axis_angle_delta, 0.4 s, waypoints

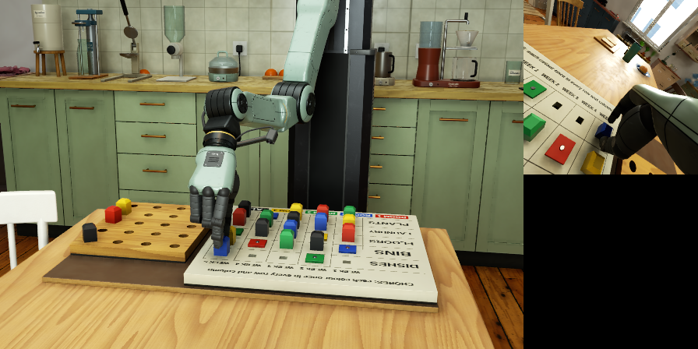R 752 -86 73, 3 0 -100, 100 7 3, 17, tips 19 30 148, 20 82 150, 8 52 85, -13 48 79. Camera 1775 248 463, -94 -23 -25, -24 97 1

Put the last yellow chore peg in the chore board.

position: -3.4 -5.6 2.7; rotation: 0.32 0.94 0.10 0.1; gripper: 1.8; thumb: 0.0 0.0 0.0; index: 0.0 0.0 0.0; middle: 0.0 0.1 0.4; ring: 0.0 0.0 0.0
